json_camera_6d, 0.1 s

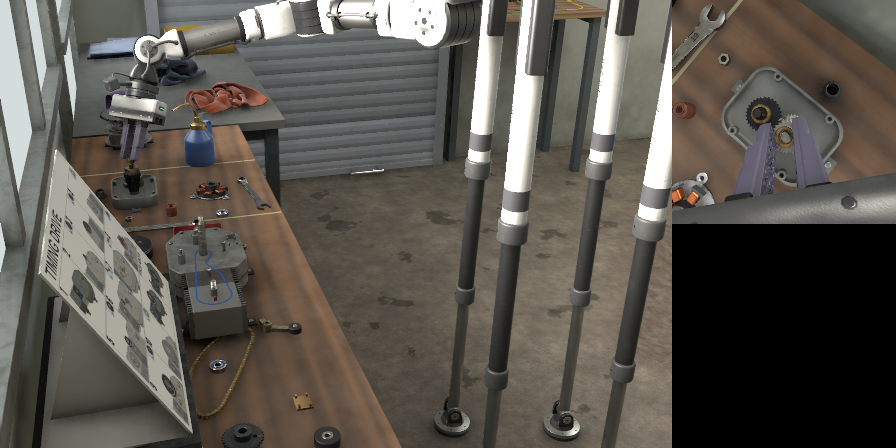R -441 -149 1678, -18 98 0, -92 -17 34, 16. Base. Camera 690, 0 -90 -43
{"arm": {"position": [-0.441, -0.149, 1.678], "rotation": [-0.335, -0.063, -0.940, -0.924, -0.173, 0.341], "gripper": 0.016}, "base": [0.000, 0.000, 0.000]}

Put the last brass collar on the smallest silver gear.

{"arm": {"position": [-0.440, -0.145, 1.681], "rotation": [-0.335, -0.067, -0.940, -0.924, -0.172, 0.342], "gripper": 0.000}, "base": [0.000, 0.000, 0.000]}
